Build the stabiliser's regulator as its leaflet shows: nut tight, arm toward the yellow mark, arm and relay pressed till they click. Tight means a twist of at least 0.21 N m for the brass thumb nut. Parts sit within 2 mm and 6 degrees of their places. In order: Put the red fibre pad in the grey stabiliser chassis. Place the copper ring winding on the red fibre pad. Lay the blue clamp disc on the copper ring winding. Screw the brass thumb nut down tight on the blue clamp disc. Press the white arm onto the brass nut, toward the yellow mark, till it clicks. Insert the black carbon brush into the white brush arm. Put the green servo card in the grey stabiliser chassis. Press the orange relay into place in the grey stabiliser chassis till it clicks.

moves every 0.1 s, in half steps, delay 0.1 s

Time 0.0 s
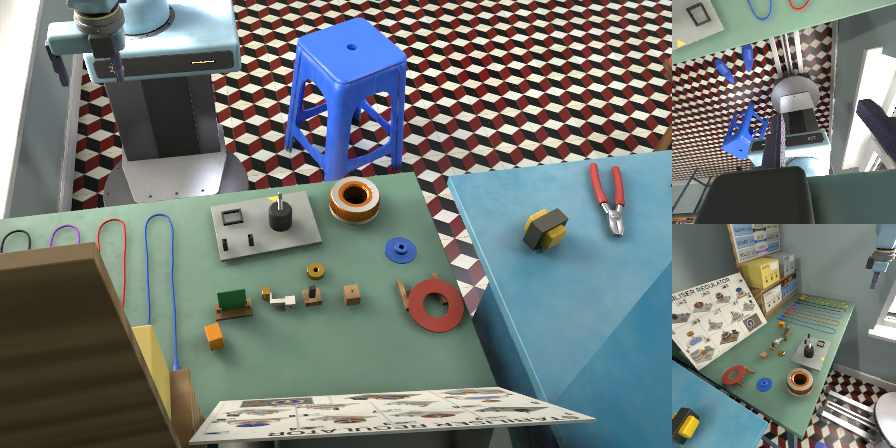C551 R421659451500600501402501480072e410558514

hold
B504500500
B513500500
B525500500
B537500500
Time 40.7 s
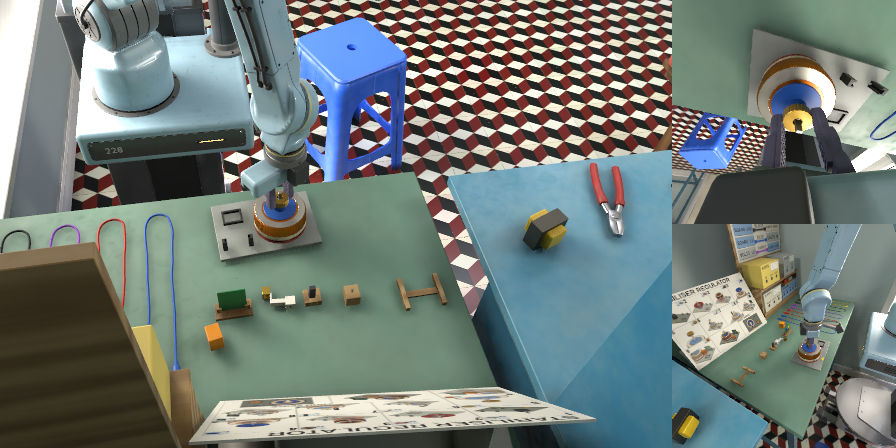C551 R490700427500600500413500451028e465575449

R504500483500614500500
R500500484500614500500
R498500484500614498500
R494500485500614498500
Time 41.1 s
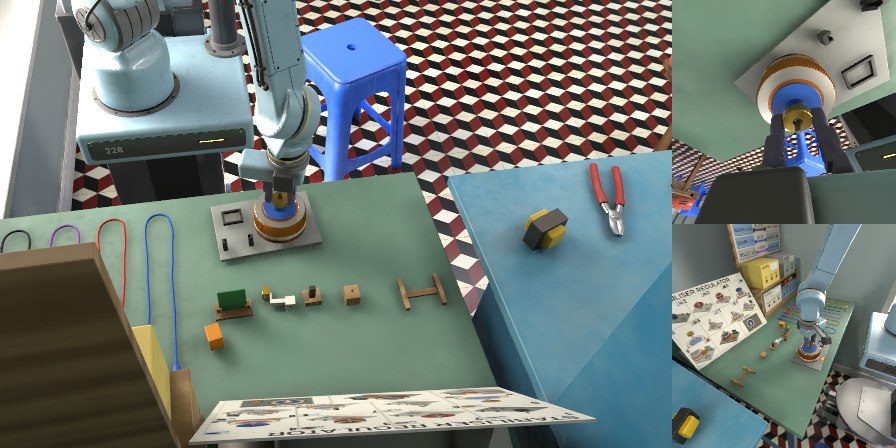C551 R490700424500600501403500525028e469576453

R492500485500612500500
R488500488500614500500
R486500490498612500500
R485500494498612500500
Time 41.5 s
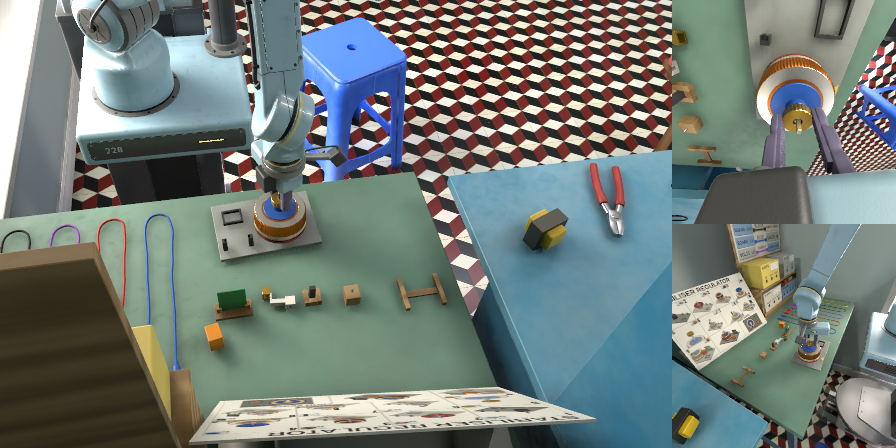C551 R488701422500600501458499591028e474578458

R483500496500612500500
R486500498500594500500
R490500499498572500500
R494500499498540500500
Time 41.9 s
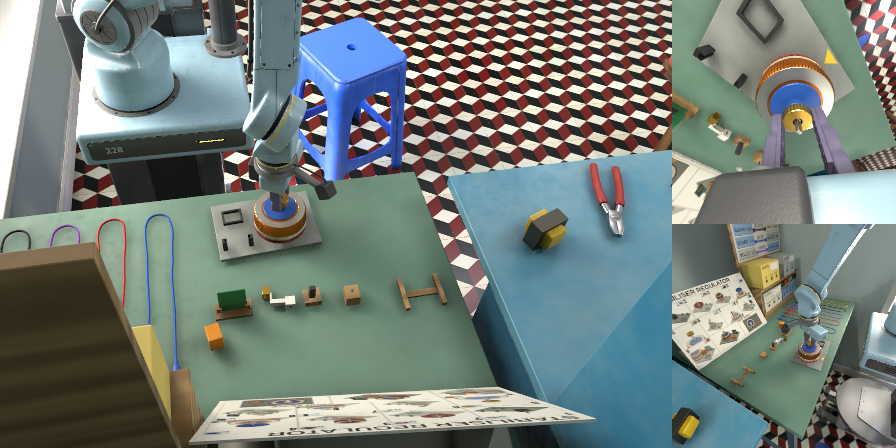C551 R486701422500600501536499593028e480581464

hold
hold
R500500500500500500500
hold
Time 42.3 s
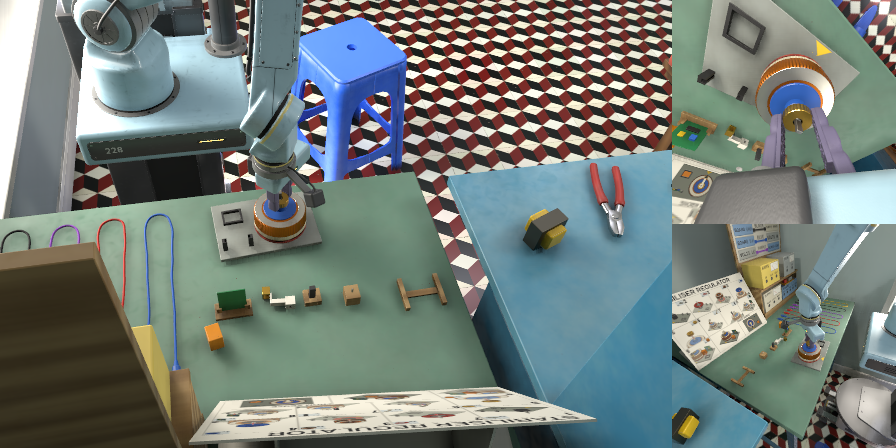C551 R485701422500600501552499585028e482581466

hold
hold
R500500500500500500500
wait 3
R500500500500500500514
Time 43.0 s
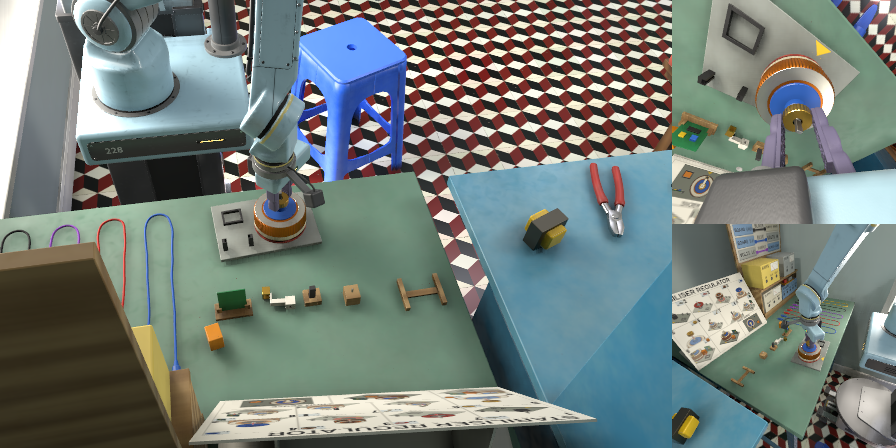C551 R485701422500600501553499585028e482581466

hold
hold
hold
hold
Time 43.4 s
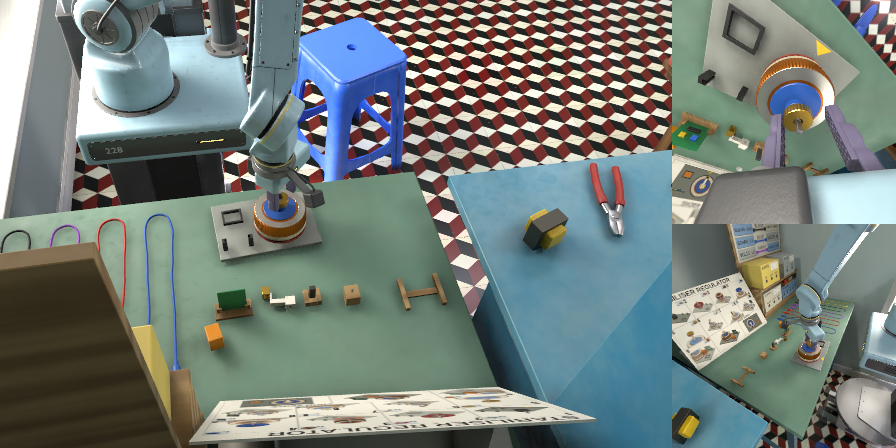C551 R485701422500600501553499585042e482581466

R497500496
R493500491500498500500
R497502490500478500500
R505502493500452500500
R513500494500424500500
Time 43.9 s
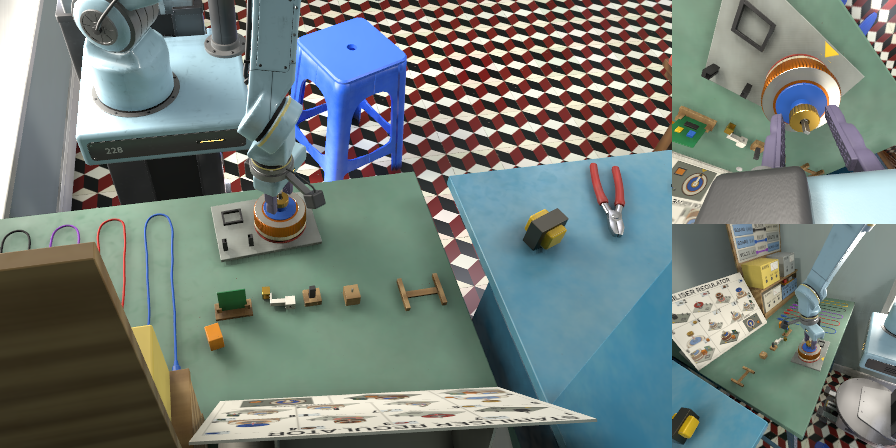C551 R485701420500600501537499593042e480581463

R518498497500402500500
R518500501500390500500
R519500505500386500500
R519500507500388500500
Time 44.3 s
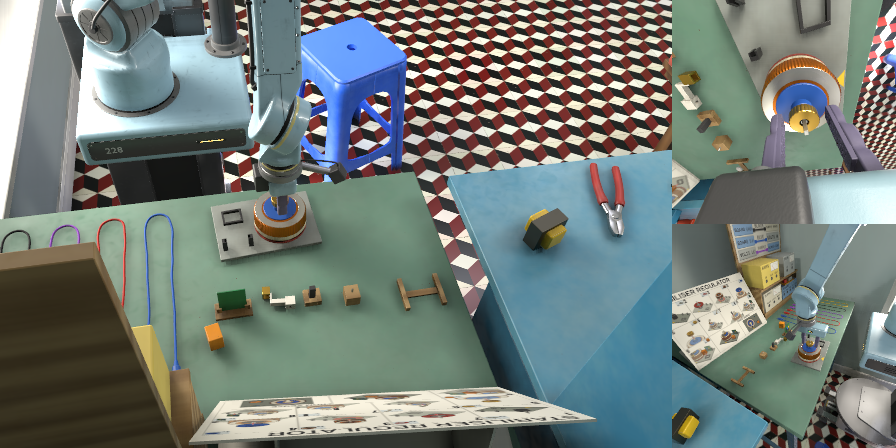C551 R489701420500600501458500591042e475578457

R516500512500386500500
R513500516500388500500
R509500519500386500500
R503500520500388500500
